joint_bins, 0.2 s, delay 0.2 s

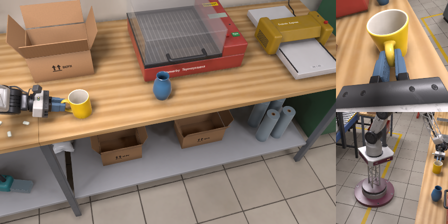R joints -34 23 11 112 -86 71 -36, 763 289 60, 64 -71 -30, -75 -67 0, 14. Camera 278 -397 981, 57 27 -78, 48 -87 6

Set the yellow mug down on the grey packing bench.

128 128 128 128 128 128 128 127
